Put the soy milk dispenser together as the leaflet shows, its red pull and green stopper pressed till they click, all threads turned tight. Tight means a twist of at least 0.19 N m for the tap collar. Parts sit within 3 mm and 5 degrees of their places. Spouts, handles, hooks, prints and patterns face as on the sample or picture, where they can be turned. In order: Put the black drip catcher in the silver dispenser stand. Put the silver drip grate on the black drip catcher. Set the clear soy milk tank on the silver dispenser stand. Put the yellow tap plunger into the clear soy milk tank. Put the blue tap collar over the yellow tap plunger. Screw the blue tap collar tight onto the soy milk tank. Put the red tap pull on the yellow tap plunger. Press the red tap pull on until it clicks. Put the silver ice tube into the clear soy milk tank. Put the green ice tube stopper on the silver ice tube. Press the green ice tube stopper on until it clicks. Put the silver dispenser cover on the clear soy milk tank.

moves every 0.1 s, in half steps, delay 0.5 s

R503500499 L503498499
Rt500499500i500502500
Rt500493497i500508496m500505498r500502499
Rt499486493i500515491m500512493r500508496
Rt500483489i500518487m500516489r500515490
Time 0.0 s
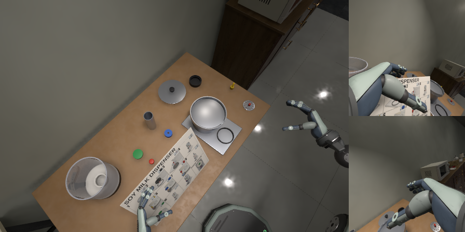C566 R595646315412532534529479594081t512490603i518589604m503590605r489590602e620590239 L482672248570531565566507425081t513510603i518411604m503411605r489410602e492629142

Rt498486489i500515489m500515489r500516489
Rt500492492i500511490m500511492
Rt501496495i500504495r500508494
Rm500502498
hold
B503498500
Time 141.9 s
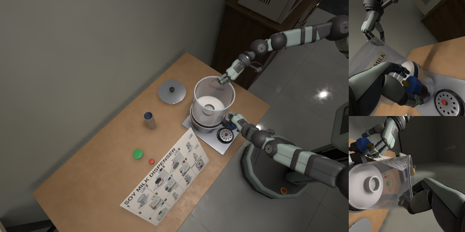C566 R550678370445583504452473416000t513531604i518540604m504542603r489547602e657630401 L567706331488598517559521422059t513497604i520425605m506425605r492466554e610613259

L502498506500420500500
L502498506498418501500
L500500504498418501500
L500500504500420500500
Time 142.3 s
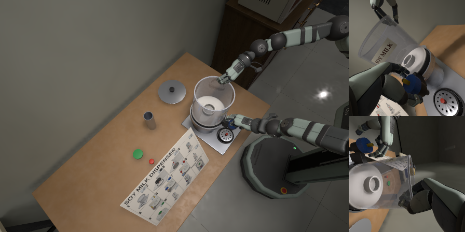C566 R550678370445583504452473416000t513531604i518540604m504542603r489547602e657630401 L567706331481598509590520461059t513497604i520425605m506425605r492466555e617606282

L499500503500420500500
L499498503500420500500
L499498503500424500500
L501500502500452500500
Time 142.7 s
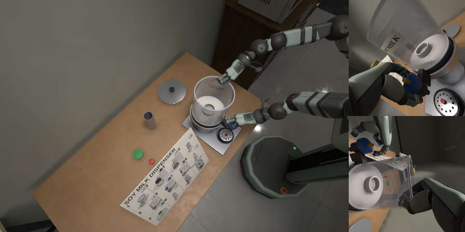C566 R550678370445583504452473416000t513531604i518540604m504542603r489547602e657630401 L567706332479598496596521518059t513497604i520425605m506425605r492466555e625610307

L502500499500482500500
hold
hold
hold
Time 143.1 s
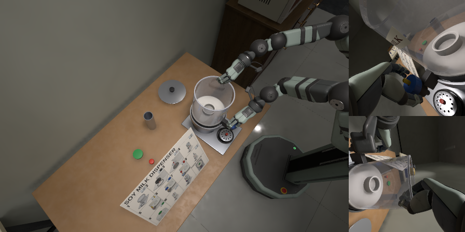C566 R550678370445583504452473416000t513531604i518540604m504542603r489547602e657629401 L567706333485598485569521569059t513497604i520425605m506425605r492466555e626622321

hold
hold
L501500497
hold
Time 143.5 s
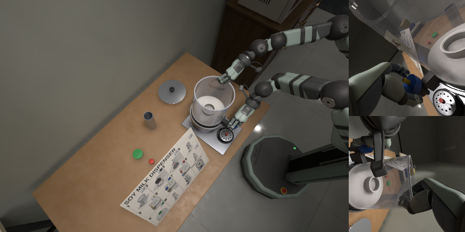C566 R550678370445583504452473416000t513531604i518540604m504542603r489547602e657629401 L567706333486598484563521574059t513497604i520425605m506425605r492466555e626624322

L502500496
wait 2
L500500496500502500500t500498500i500501500m500501500
L500500493500504500500t500495500i500505500m500505500
L500500493500506500500
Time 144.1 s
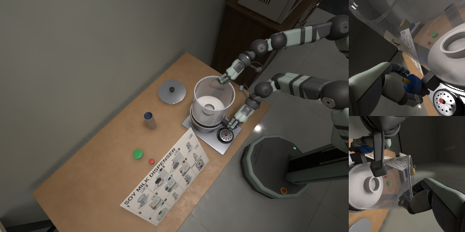C566 R550678370445583504452473416000t513531604i518540604m504542603r489547602e657629401 L567706332486598484564521574059t513497604i520425605m506425605r492466555e626624322

L502500496500510500500t499495500i500505500m500505500
L502498499500518500500t499495500i500505500m500505500
Rt509536478r502489494 L503498498500528500500i500505500m500505500
L503500498500548500500t500501500i500505500m500505500
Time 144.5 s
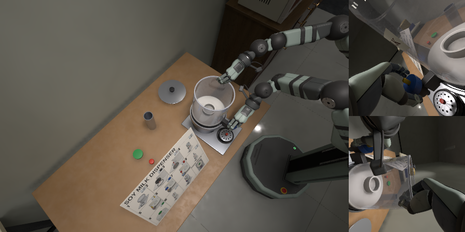C566 R550678370445583504452473416000t513531604i518540604m504542603r489547602e657629401 L567706332486598484565521573056t513495604i520427605m506427605r492466555e625623321

L505500497500566500500t500501500i500505500m500502500
L506500498502576499500t500490499i499504499m500503499r500500499e488456436
L506500498502578499500t501479497i499508499m499507498r500500497
L505500497500578500500t501472494i498512498m499511497
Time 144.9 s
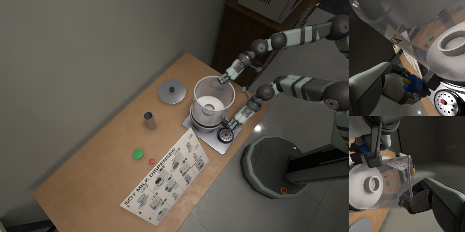C566 R550678370445583504452473416000t513531604i518540604m504542603r489547602e657629401 L567706332484598486574521564045t513491605i520433605m506433605r492466555e625620318

L503500498501576502500i499514498
L503500498503574501500t501474494i499517497m500514496r500500498
L503498498502572499500t502475494r500500498
L503498498500556500500r500500498
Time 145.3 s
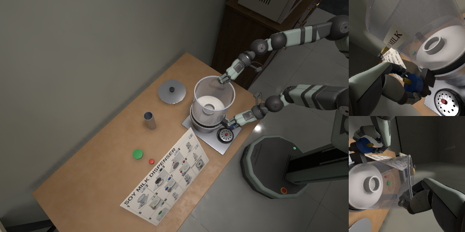C566 R550678370445583504452473417000t513531604i518540604m504542603r490547601e657630401 L567706331480598497597520516042t513489604i520434605m505435605r492466554e624610305

L502498499499538503500r500500498
L503498501498528501500
L503498501500526500500t501481497i498513498m500510498r500499498
L503498501500526500500t501482497i498512498m500509498r500499498
